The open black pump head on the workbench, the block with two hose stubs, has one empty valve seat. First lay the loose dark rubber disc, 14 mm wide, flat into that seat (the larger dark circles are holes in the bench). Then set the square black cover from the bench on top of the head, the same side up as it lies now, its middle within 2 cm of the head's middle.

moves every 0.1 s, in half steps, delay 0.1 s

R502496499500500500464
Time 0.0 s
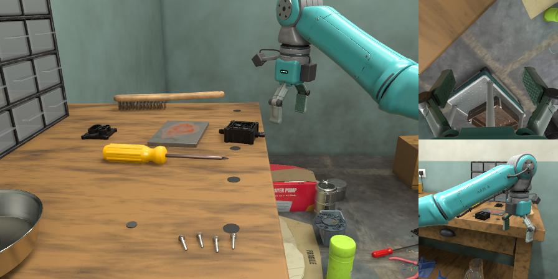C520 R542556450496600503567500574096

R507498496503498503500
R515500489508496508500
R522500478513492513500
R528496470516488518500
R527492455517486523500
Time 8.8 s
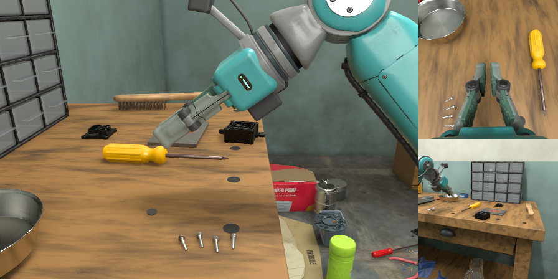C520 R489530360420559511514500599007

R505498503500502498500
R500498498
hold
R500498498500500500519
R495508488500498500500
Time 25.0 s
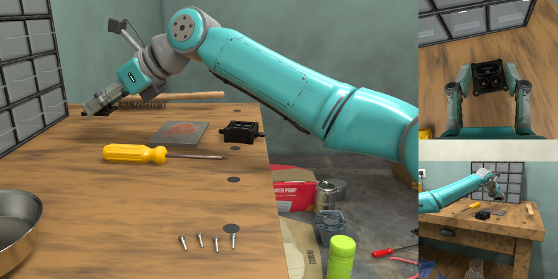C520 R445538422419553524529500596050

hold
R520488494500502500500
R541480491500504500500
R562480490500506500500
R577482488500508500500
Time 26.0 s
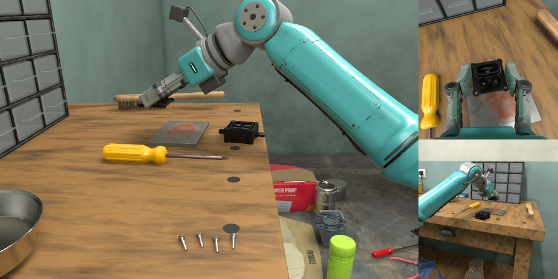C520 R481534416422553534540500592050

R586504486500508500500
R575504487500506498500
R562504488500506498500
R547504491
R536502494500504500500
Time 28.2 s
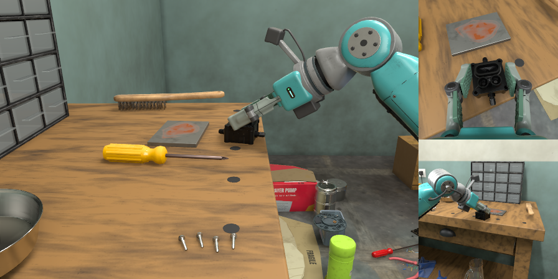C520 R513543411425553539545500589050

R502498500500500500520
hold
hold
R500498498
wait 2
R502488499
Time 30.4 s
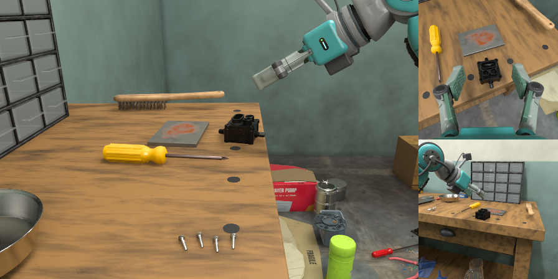C520 R523525406425553539545500589070

hold
hold
hold
hold
hold
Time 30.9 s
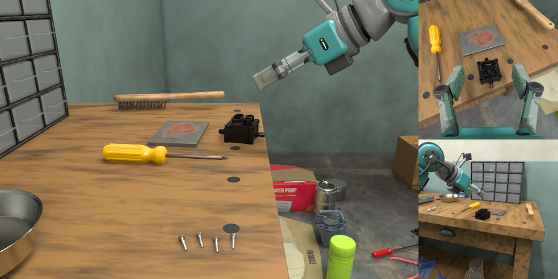C520 R523525406425553539545500589070

done
